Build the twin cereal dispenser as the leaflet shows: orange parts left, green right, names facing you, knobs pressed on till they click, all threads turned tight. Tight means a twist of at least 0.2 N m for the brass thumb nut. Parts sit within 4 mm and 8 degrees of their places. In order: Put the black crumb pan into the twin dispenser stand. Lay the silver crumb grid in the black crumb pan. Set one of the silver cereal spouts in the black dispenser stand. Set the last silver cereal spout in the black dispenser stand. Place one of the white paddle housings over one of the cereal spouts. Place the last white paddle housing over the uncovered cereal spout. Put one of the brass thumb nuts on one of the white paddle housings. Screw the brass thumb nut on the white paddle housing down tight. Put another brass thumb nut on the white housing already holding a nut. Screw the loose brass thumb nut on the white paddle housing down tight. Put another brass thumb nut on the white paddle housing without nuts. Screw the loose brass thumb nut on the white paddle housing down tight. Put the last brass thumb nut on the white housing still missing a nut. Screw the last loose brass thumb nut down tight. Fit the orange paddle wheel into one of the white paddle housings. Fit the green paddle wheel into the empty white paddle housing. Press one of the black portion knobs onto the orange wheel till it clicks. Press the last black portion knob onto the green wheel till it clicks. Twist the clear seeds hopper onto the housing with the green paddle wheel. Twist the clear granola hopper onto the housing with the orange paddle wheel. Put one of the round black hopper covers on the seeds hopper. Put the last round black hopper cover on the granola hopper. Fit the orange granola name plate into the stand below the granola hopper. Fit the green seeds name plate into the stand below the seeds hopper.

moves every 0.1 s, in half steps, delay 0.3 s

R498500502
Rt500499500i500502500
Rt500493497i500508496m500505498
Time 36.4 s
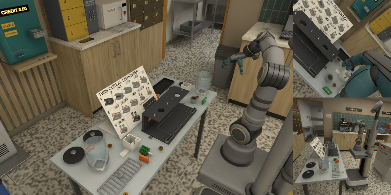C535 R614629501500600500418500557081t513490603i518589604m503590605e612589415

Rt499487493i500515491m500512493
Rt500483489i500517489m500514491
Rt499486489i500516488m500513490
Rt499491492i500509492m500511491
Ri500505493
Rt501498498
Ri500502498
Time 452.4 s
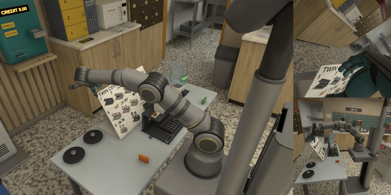C535 R432643469509598517494483598048t513509604i518569605m503570605e502596403

R476612496488448501500
R492618501488450501500
R498620502488452501500
R502620504488452503500
R502622504488452501500
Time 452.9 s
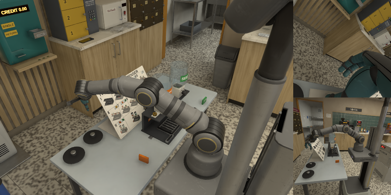C535 R419665466504599511455492589048t513509604i518569605m503570605e501600408

R504620504488452501500
R503614506488456501500
R504578506492470503500
R502538504496484502500
hold
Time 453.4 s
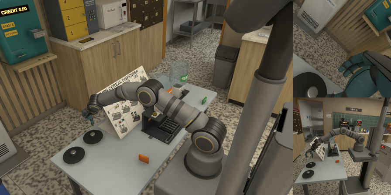C535 R419692466501600503425499566048t513509604i518569605m503570605e503611420

hold
hold
R502520502
R502538502
R502550502
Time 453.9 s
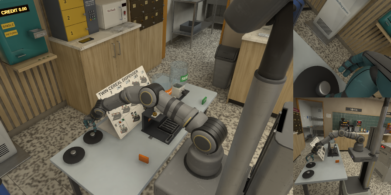C535 R419699466500600500419500558048t513509604i518569605m503570605e504615423

R500544502
R500540502
R500534500
R502524500
hold
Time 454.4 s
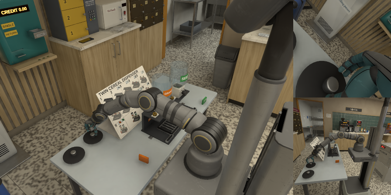C535 R419709467500600500419500558048t513509604i518569605m503570605e502621423

hold
Rt500504500i500497500m500497500
Rt500509500i500492500m500492500
Rt500513500i500488500m500488500
Rt500511500i500488500m500488500
Rt500510500i500488500m500488500
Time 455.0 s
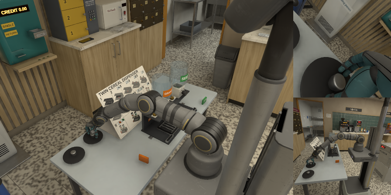C535 R419712467500600500419500558045t513511604i518568605m503568605e502624423

Rt500505500i500495500m500495500
Rt500499500i500498500m500497500
Rt500508498i499494498m500499499
Rt501516495i499489496m500496498
Rt502522493i499486495m500495497
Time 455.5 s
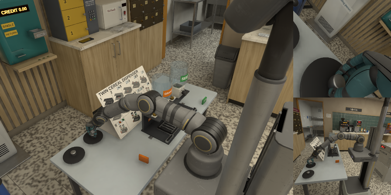C535 R419712467500600500419500558021t513521605i518555606m503554605e502624423

hold
Ri499485495m501493497
R500496502m501494498
R500486502
R500472500
R500450500
R502440500
R502452502
R502476500
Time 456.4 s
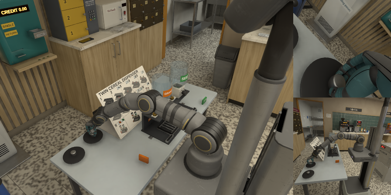C535 R419709467500600500419500558020t513522604i518555605m504554605e502620423

hold
hold
R500454500500504500500e510472501
R500408500500508500500
R500370502500510500500
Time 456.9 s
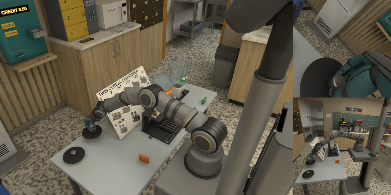C535 R419702467500600500419500558020t513522604i518555605m504554605e504616423

R502368500498510500500
R502368500498510500500
R500368500500512500500
R500368500500512500500
R500368500500510500500
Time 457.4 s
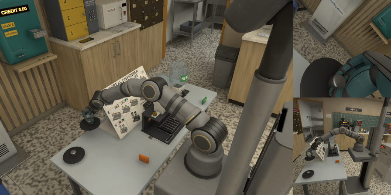C535 R419680467500600500422500563020t513522604i518555605m504554605e508602421

R502370500500510498500
R502370502500510498500
R506370503498510500500
R517374509498512500500
R542390520500512500500
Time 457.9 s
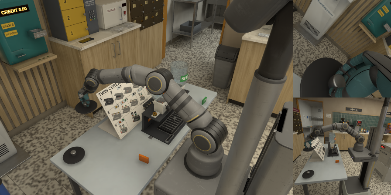C535 R419650467500600500428500570020t513522604i518555605m504554605e511594417

R569412532500512500500
R596440546500512500500
R611466553500512500500
R617484556500512500500e580448499
R619490556500510498500e576456497
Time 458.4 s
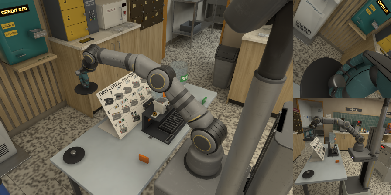C535 R428625471500600500435500576020t513522604i518555605m504554605e517587415

R619490556500510498500
R617490556498510498500
R617492556498512500500t503521493m500494498
R617492556498512500500
R617490556500510500500
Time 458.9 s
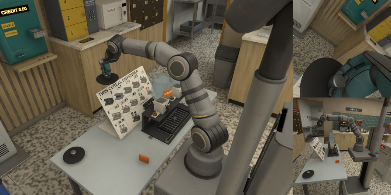C535 R454622483500600500442500581020t513522604i518555605m504554605e534576414

R617490556500510498500
R617490556500510498500
R617492556500510500500
R617490556500510500500
R617492556500512500500
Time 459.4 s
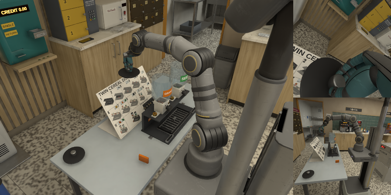C535 R481620495500600499449500586020t513522604i518555606m503554605e544573412

R617492556500512498500
R617492556500512500500
R617492556500510500500
R617490556500510500500
R615490556500510498500
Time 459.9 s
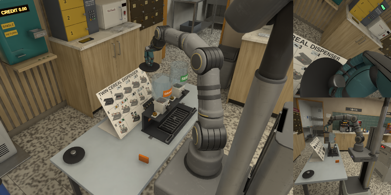C535 R508618508500600499456500590020t513522604i518555606m503554605e551573413

R615492556500510498500
R611498553500510500500
R603506549500510500500
R573526534e530524527
R538542519500504500500
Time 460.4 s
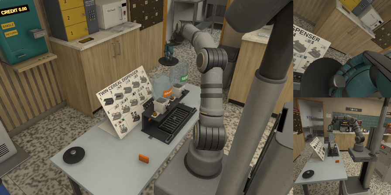C535 R535616521500600499463501593020t513522604i518555606m503554605e557577421

R510536505
R500518500
hold
hold
hold
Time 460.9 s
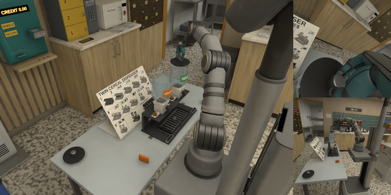C535 R547622526499600499467501594020t513522604i518555606m503554605e562581425

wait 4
R496502500
R494504503
R496506502
R498508500
R500508500
R498508498
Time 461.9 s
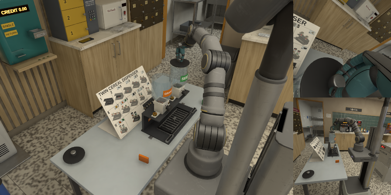C535 R546623526499600499467501594020t513522604i518555606m503554605e561581425

R498510500
R498512500
hold
R500504500
hold
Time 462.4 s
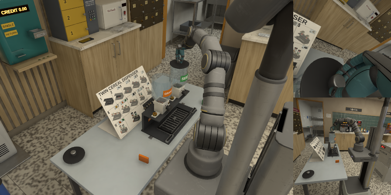C535 R546625526499600499467501594020t513522604i518555606m503554605e562581425

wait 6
R500502500t501511497i500492498m500497499
Rt500499500i500499500m500499500
Ri500501500m500501500
Rt500499500i500502500m500502500
Rt500499500i500502500m500503500
R498500500t500498500i500503500m500503500
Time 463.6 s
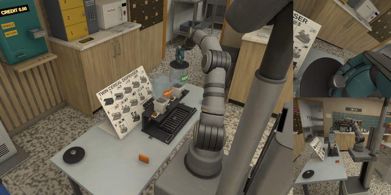C535 R547626526499600499467501594022t513520605i518556606m503554605e562580425

Rt500492500i499508500m500509500
Rt500491500i499508500m500510500
Rt500494500
Rt500498500
hold
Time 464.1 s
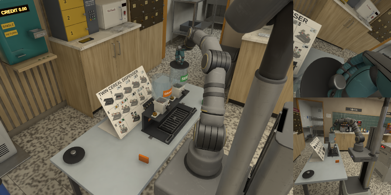C535 R546626526499600499467501594037t513514605i518564606m503563605e562580425

hold
R500490500
R500474500
R498458500
R498450500
R498458500
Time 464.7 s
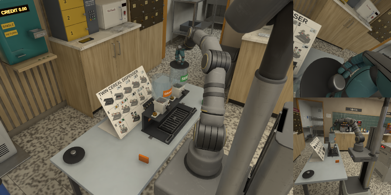C535 R547625526499600499467501594042t513512605i517566606m503567605e562580425

R500474500
hold
hold
hold
R462498477500496500500t500498500i500502500m500502500
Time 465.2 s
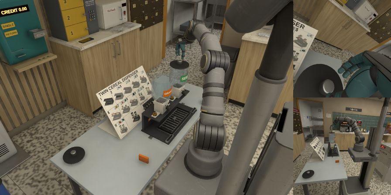C535 R546617526499600499467501594042t513512605i517566606m503567605e561581425

R424496452500492500500t500497500i500503500m500503500
R394492433502490500500
R392492429500490500500
R394494431500490500500
R394494433498488500500
R394494433500488500500
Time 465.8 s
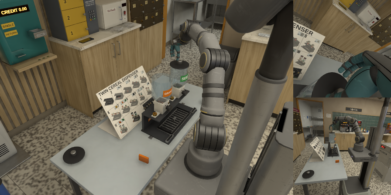C535 R533616518499600500463500593047t513509605i517569606m503569605e556574416

R394494433500488500500
R394494433500490500500
R392494433498490500500
R394494433498490500500
R394494433500488500500
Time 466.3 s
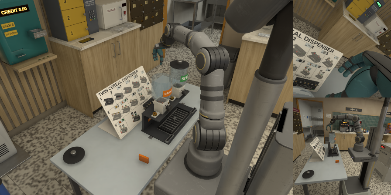C535 R509615503500600500455500589048t513509605i517569606m503569605e551570406

R394498433500488500500
R394504433500488500500
R396520435500490500500
R400536436500488500500
R409556442500488500500
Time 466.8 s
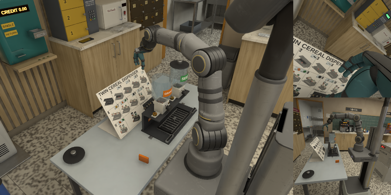C535 R485614487500600500448500585048t513509605i517569606m503569605e546569403

R415572447500488500500
R421582451500490500500
R424586452500490500500
R426588452500490502500e466518527
R426590452500490502500
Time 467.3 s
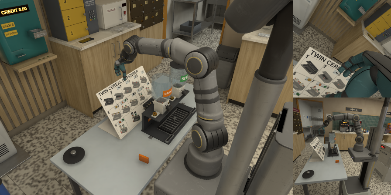C535 R464625473500600500440500580048t513509605i517569606m503569605e540571405

R426588452500488502500
R426588452500488500500
R426588452500488500500
R426588454500490500500
R426588454500490502500
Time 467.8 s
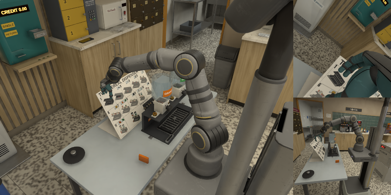C535 R446645462500600500434500575048t513509605i517569606m503569605e531576410

R426588452500490502500
R426588452500490502500
R426588452500490502500
R426588454500490500500
R426588454502488500500
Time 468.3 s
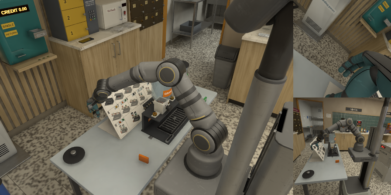C535 R429666451500600500428501569048t513509605i517569606m503569605e515586412

R426588454502488502500
R426588452500490502500
R426588454500490502500
R430582456500490502500
R453556472
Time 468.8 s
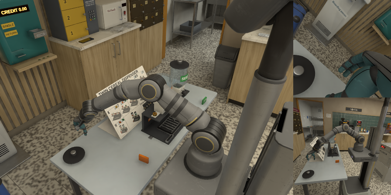C535 R412686441501600500422501563048t513509605i517569606m503569605e500604410

R477524488
hold
R500498502
hold
R502502502
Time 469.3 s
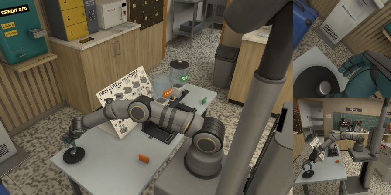C535 R401699433500600500419500559048t513509605i517569606m503569605e494620407

R502518502
R502538504
R502548502
R502544502
R500538502
R500534502
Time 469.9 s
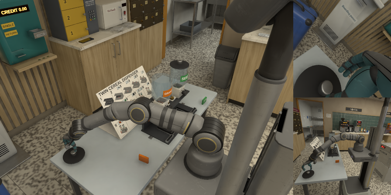C535 R401704433500600500419500559048t513509605i517569606m503569605e493624407

R500522502
R502510500
hold
Rt500504500i500498500m500497500
Rt500509500i500493500m500492500
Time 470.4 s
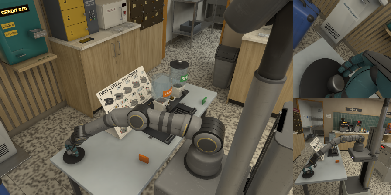C535 R401712434500600500419500559048t513509605i517569606m503569605e492629406

Rt500512500i500489500m500488500
Rt500512500i500487500m500488500
Rt500511500i500488500m500488500
Rt500504500m500495500
Rt500501499i500496498m500499499
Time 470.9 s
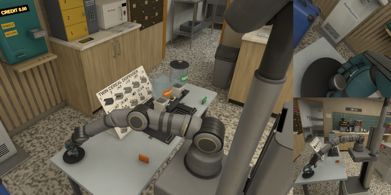C535 R401712433500600500419500559030t513518605i517561606m503560605e492629406

Rt501510497i500492497m500498498
Rt502519494i500489496m500496498
Rt502523493i499486496m501495498
Ri499486495m501494498
Ri499485495
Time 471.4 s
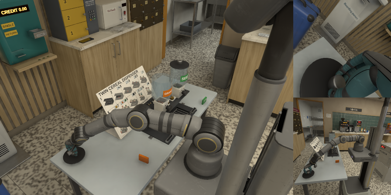C535 R401712433500600500419500559022t513521605i518555606m503554605e492629406

R500496502
R500486502
R500470502
R500450500
R502440500
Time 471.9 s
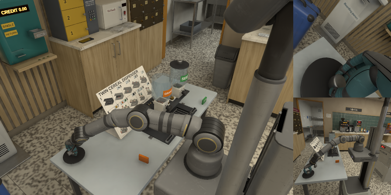C535 R401712434500600500419500559020t512522604i518555606m504554605e492629406

R502454500e509466509
R502476502
hold
hold
Rt504521493
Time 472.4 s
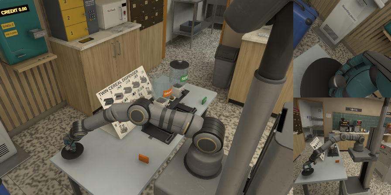C535 R401702433500600500419500559020t512522604i518555606m504554605e494621408

hold
hold
hold
R502496502
hold
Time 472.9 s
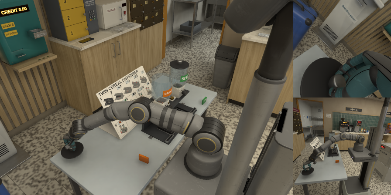C535 R401702434500600500419500559020t513522604i518555606m504554605e494621408

hold
hold
R525460510500504500500
R548422522500508500500
R567392532500512500500
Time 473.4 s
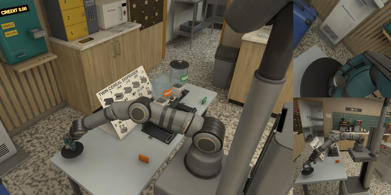C535 R401702434500600500419500559020t513522604i518555606m504554605e494621408

R571390534500514498500
R569390532500514498500
R569390532500512498500
R571390532498512498500
R571390532498512498500
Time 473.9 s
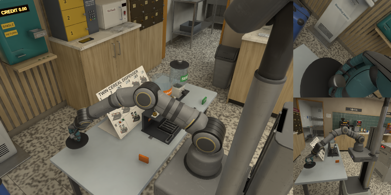C535 R412684439500600500424499564020t513522604i518555606m504554605e503598409

R569390532500514498500
R569390532500514498500
R569390532500514498500
R569390532498512498500
R569390532500512500500
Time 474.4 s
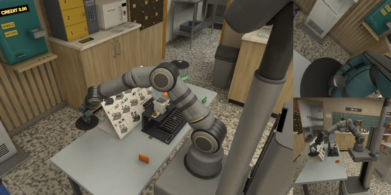C535 R427659446500600500430500572020t513522604i518555606m504554605e519581407

R569390532500512500500
R569390532500514498500
R567390532498514498500
R569392532498512498500
R573396536500512498500
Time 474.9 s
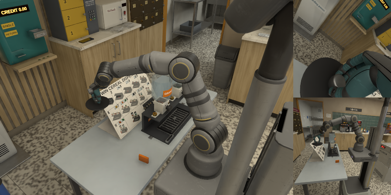C535 R443634453499600500438499578020t513522604i518555606m504554605e533572402

R586412541500514498500
R598434546500514498500
R609462551500514500500
R615486554500514500500
R617504556500514500500
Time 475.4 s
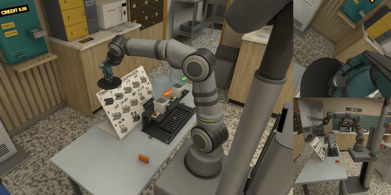C535 R460612461500600500446500584020t513522604i518555606m504554605e542568396

R617512556500514498500
R615516556500514498500
R615518556500512498500
R617518556500512500500
R617518554498512500500
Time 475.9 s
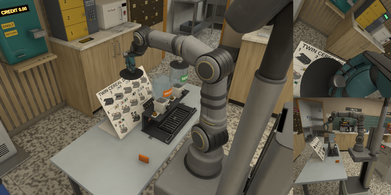C535 R486610472500600500456500590020t513522604i518555606m504554605e550566389

R611520553500514500500
R598526548500512498500
R569542534500508498500
R536550519
R511540507
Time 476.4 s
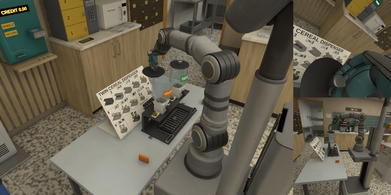C535 R512615485500600500465500594020t513522604i518555606m504554605e552566388

R502520502
hold
hold
hold
hold
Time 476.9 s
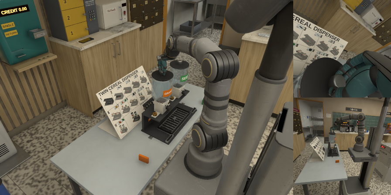C535 R519623488500600499467501594020t513522604i518555606m504554605e552566390

hold
R498500500
R496500502
hold
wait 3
R500502500
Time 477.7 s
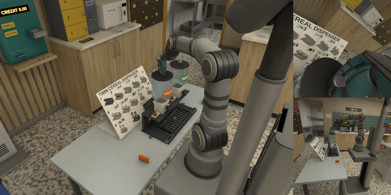C535 R519623488500600500467501594020t513522604i518555606m504554605e552566390

R498504500500500502500
R498506502
R500508502
R500508502
R500510500
R498510500
R498512500
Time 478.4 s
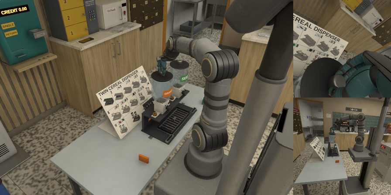C535 R519624488500600500467500594020t513522604i518555606m504554605e552566390

R500508502
R500504502
hold
hold
Rt502516495i499488496m500496498
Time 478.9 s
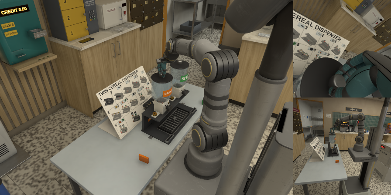C535 R519626488500600500467500594020t513522604i518555606m504554605e552566390

Rt501506499i499496499m500499500
Rt500499500i500501500m500501500
Rt500499500i500501500m500501500
Rt500499500i500502500m500502500
Rt500498500i500502500m500503500
Rt500495500i500506500m500506500
Rt500491500i500509500m500510500
Rt500493500m500508500
Rt500496500
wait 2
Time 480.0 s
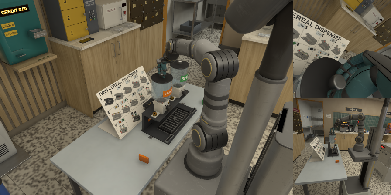C535 R519626488500600500467500594038t513514605i518564606m504564605e552566390

R500498500
R500482500
R500466500
R498452502
R498452502
R498466502
